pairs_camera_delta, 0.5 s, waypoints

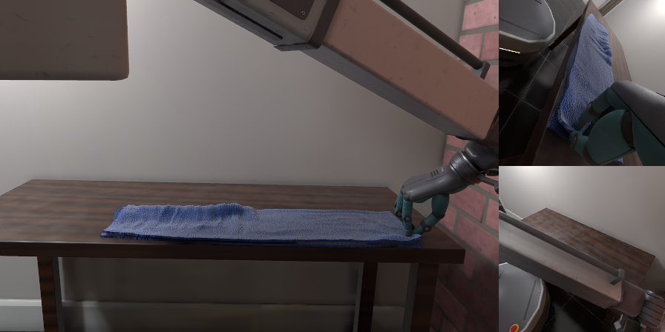R 318 123 786, -4 90 44, -97 -14 19, 0, tips 18 45 120, 22 59 122, 4 52 121, -13 61 120, -27 75 108. Camera 310, 3 -97 -23

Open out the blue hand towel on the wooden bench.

position x=-43 y=-139 z=+57 rotation rx=-3.8 ry=+32.8 rz=+9.2 thumb thumb_x=+1 thumb_y=+5 thumb_z=-2 index index_x=-1 index_y=-10 index_z=-4 middle middle_x=+0 middle_y=+0 middle_z=+0 ring ring_x=+0 ring_y=+1 ring_z=+0 little little_x=+0 little_y=+0 little_z=+0
